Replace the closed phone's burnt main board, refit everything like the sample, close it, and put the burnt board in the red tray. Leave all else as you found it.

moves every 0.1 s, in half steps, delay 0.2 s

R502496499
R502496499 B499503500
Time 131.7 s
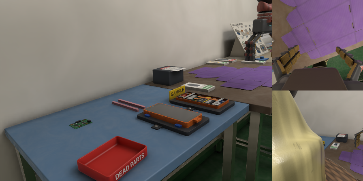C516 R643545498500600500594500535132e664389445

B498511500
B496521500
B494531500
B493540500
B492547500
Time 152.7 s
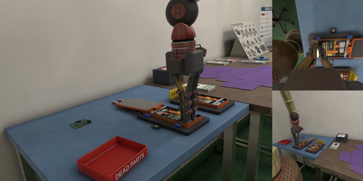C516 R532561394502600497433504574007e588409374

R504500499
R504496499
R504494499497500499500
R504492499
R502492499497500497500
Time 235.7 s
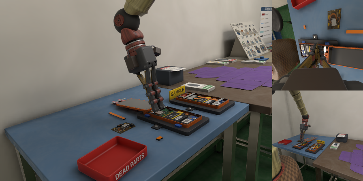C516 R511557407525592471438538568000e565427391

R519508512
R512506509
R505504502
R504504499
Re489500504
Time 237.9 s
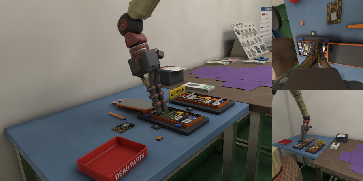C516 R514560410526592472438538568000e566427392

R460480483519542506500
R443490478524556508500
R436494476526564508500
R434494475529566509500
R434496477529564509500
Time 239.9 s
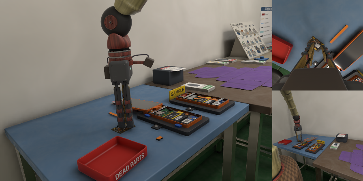C516 R488564400500600500509500600030e562425378

hold
hold
R504498499500500500490
hold
hold
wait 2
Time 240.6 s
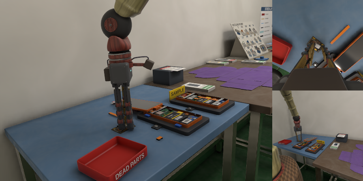C516 R488565400500600500508500600030e562426378

R502498499500500500496
hold
R502498499501500502496
hold
R504498499500500500500
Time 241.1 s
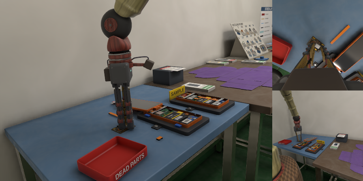C516 R488565400500600500508500600024e562426378

hold
hold
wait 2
R502488499
R504474499
R509456501
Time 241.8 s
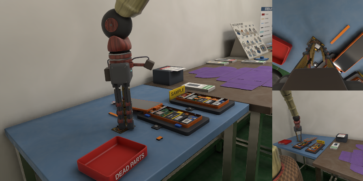C516 R488565400500600500508500600024e562425378

R520448508502502499500
R545462520504504499500
R573486531504506499500
R586498537504508501500
R588498536504508501500
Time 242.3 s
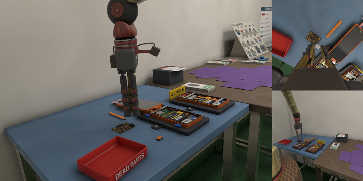C516 R497556405500600502511498599024e571418378

R582498534506508498500
R572498529505506496500
R554498521503506497500
R537498514504504499500
R520498508
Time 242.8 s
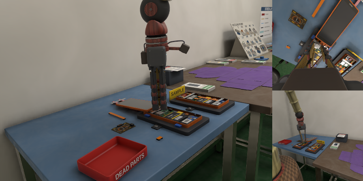C516 R517557413501600505518495598024e582413380

hold
hold
hold
R502504499500494500500
R503510501500488500500
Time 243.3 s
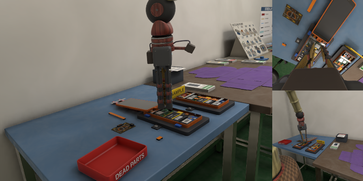C516 R519557414501600506518493598024e583412380

R504512501
R502506499
hold
hold
hold
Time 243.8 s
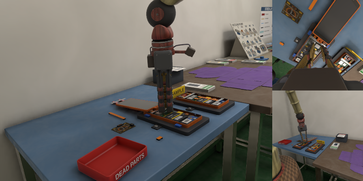C516 R519560415501600506513493599024e581413381

R502496499500500500510
R502496499500500500505
hold
hold
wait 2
R502488499
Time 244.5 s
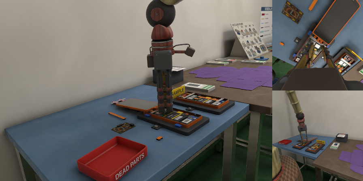C516 R519560415501600506513493599029e581413380

R501474497
R499472496496490499471
R498484494485470495500
R496496495476456492500
R492500496471448491500
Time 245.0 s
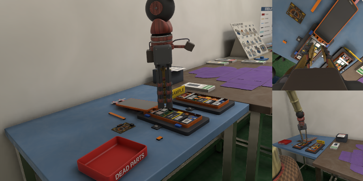C516 R519556414503600502503498600029e582412381

R494502494471444491500
R494502494471444491500
R495502491472446493500
R495502491474450492500
R496500495479460495500
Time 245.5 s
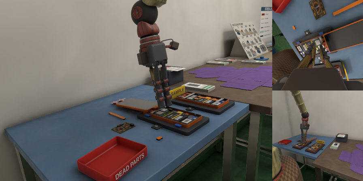C516 R516557413516597480455526586006e573420389

R497500497484472497500
R501498497490482497500
hold
hold
R503496497
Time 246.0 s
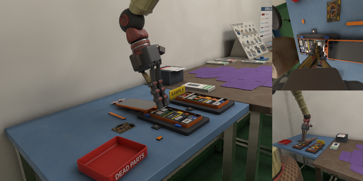C516 R515557412526593472437538568000e567426393

hold
hold
R512502509500498500500
R521508516500494500500
R520510514
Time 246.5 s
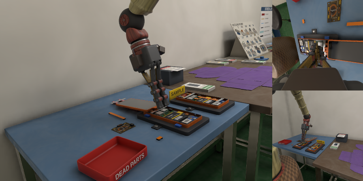C516 R516558413526593473437538568000e567426393

R512506509
R507506502501498502500
R504504499
hold
hold
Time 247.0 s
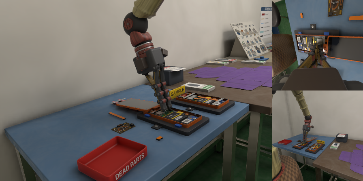C516 R518560415526593473435537566000e568426394

R501500497500504500500
R501500497500506500500
hold
R504500499500502500500
hold
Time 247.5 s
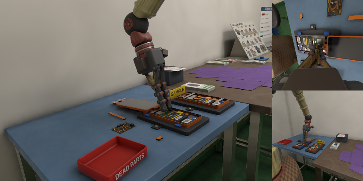C516 R518560415525593473437537568000e568427394

hold
R503502497
R503506497
R505508496
R505510496
R505510496
R503508497
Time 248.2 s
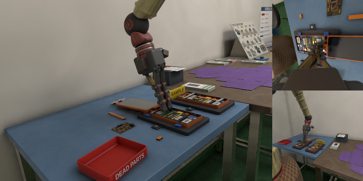C516 R518561415525593473437537568000e568427395

R503502497
R503496497
hold
hold
R503482497
R501466491503500501517
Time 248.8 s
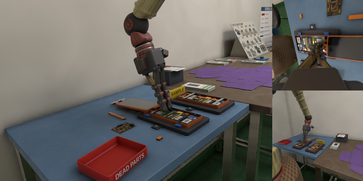C516 R518561415525593473437537568000e568427395

R495464468506500506500
R491476439513500512500
R488486419519500517500
R484492408522500520500
R485494405522500520500
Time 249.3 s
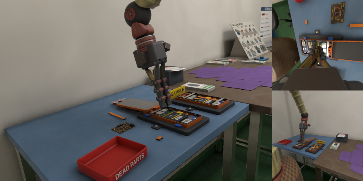C516 R516555403518597481435526571003e574418383

R484496408520500520500
R487510422517500517500
R490524438512500515500
R496532465505500509500
R500530489
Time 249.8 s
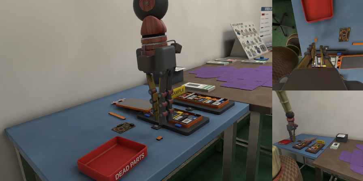C516 R512558381501600500432501574017e580412367

R503518501
R503504501500500500500
hold
hold
R504506499
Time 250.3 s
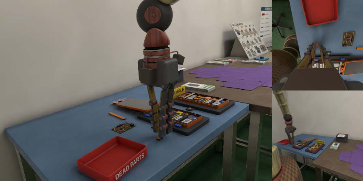C516 R512562380500600500432500574017e578414367

R503514501500498500500
R503514501
R502506499
R502502499
R504502499
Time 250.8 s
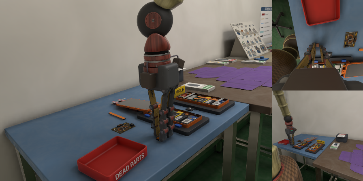C516 R512566380501600500432500573017e576415367

R502502499
hold
hold
R502500499500500500492
hold
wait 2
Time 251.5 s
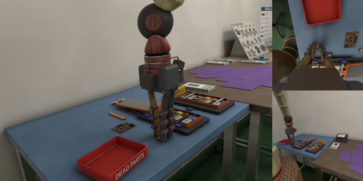C516 R512566380500600500432500573017e575416367

hold
R504498499500500500497
hold
hold
hold
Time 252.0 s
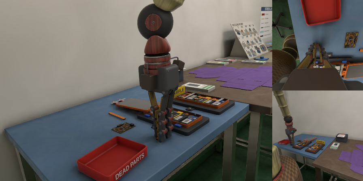C516 R512566380500600500431500573009e575416367

hold
R504486499
R502472499
R501456504500504500500
R505450509500512500500
R509464518500532500500
R510482528500554500500
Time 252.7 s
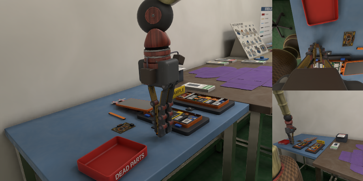C516 R512560380500600500433500575009e580412367

R512496532500564500500
R513498536502566499500
R515498535502566499500
R513498536500566500500
R515498535501564502500
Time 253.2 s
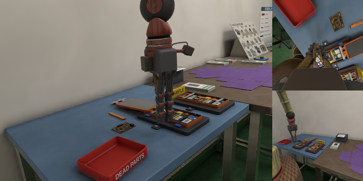C516 R515557389501600500480500598009e582411370

R515500537502564499500
R515500535502566499500
R513498536500566500500
R514498533500560500500
R513498531502554499500
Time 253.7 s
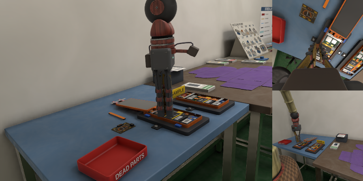C516 R518558399500600500541500591009e583412375

R510498522502542499500
R507498514501528502500
R504498505501514502500
hold
hold
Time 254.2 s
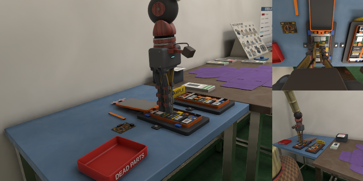C516 R520558406500600500574500568009e584412378

hold
R504506501
R504512501
R504512499
R502506499
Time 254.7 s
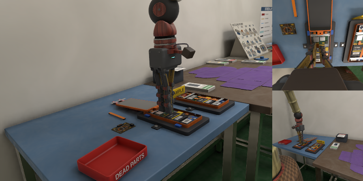C516 R520560406500600500574500568009e583413378

hold
hold
R502498499500500500504
hold
hold
hold
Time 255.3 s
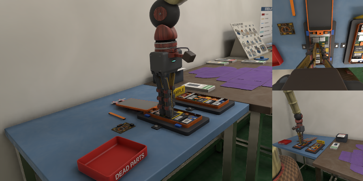C516 R520561406500600500574500568009e583413378

hold
hold
R502492499
R502478499
R499472503494500506486
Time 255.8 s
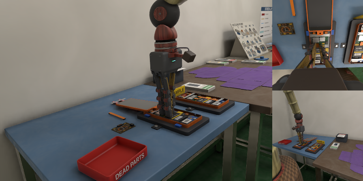C516 R520561406500600500574500568013e583413378

R494476506485500516500
R490488514475502526500
R485496518471502532500
R485502518474500528500
R488502513480500522500
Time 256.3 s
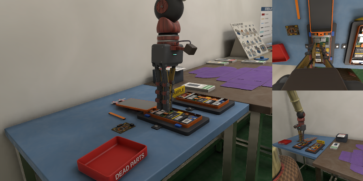C516 R518557408486598487573519566013e589412383

R493500505488500515500
hold
hold
R502496499
hold
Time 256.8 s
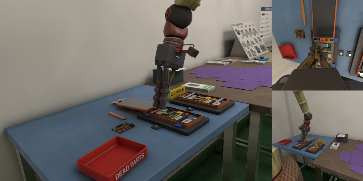C516 R515557410472593474568538563000e590414388

R506502494
R515508484
R518508479
R512506485
R506506494
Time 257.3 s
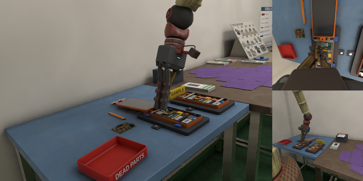C516 R517559408473593474568538563000e590414387

R505506496
R504502499
R504500499
hold
hold
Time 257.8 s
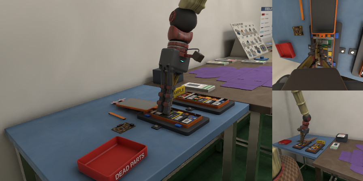C516 R518560407472593474568538563000e590415387

R503504497
R501506497
R501510497
R501512496
R501516496
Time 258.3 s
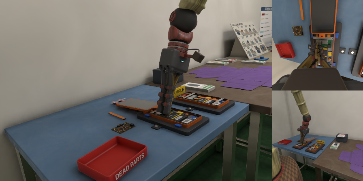C516 R518561407472593474568538563000e589415387

R501518496
hold
hold
R502512495
R503506497
R503502497
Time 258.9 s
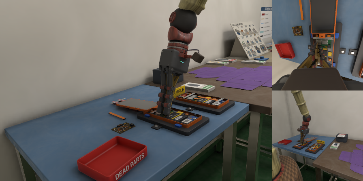C516 R518561407472593474568538563000e589415388

R504498499
R504496499
hold
hold
R502480499
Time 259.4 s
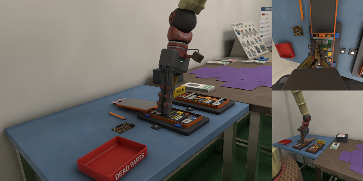C516 R518561407472593474568538563000e589415387

R494464502502500499517
R464466513506500494500
R432482524512500485500
R410494534517500481500
R403496537518500481500
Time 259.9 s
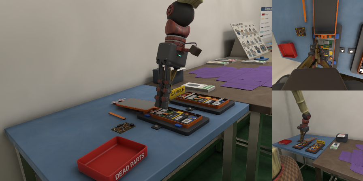C516 R513555409476594477570533564000e586414386

R405496537518500481500
R407496536519500482500
R414504533518500485500
R427514527516500486500
R459526515510500492500
